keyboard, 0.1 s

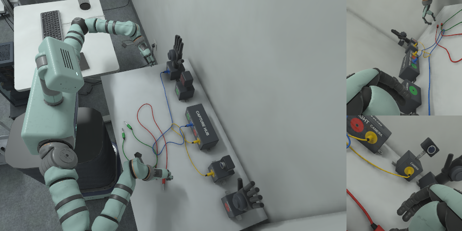R 37 1012 257, 15 99 0, 99 -15 0, 23, tips 13 22 104, 18 57 106, 3 57 106. L -57 943 879, 33 93 -19, -56 35 75, 24, tips 13 -21 104, 18 -57 105, 3 -58 106. Base. Camera 1872, 7 86 50, 100 -8 0

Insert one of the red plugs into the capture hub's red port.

R> d1 f11 s1 j3
